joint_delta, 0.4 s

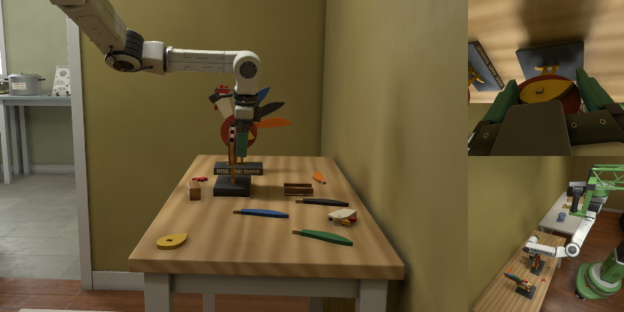R joints -86 59 87 81 -48 -91 5, 705 354 930, -6 17 -98, 0 -98 -17, 94. Torso joints 581. Base. Camera 767 -1060 1175, -6 98 -19, 100 6 0

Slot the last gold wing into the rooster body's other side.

R522503488479498501502500 B500500500
